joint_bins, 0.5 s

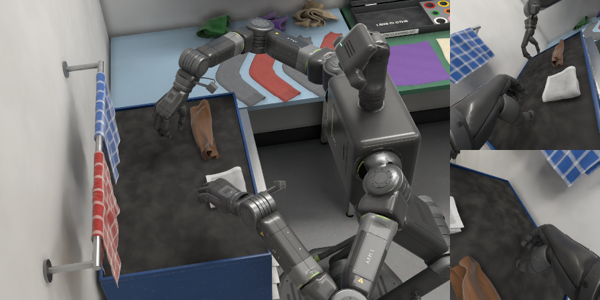R joints 88 56 -73 101 83 -63 11, 534 -209 1052, 7 5 -100, 82 57 8, 33, tips 15 23 124, 21 70 125, 4 71 125, -13 71 122, -27 73 110. L joints 66 58 -54 126 79 -49 8, 430 97 1057, 22 -32 -92, -52 76 -39, 36, tips 15 -21 124, 21 -73 125, 4 -72 125, -13 -73 122, -28 -75 109. Torso joints 295. Base. Camera 464 1098 2286, -4 -70 -72, -99 13 -6

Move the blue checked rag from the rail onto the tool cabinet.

128 128 128 128 128 128 128 85 128 128 128 128 128 128 128 128 128 128 128 128 128 128 128 126 131 134 139 76 114 191 96 128 128 128 128 128 128 128 128 128 128 128 128 128 128 128 128 128 128 128
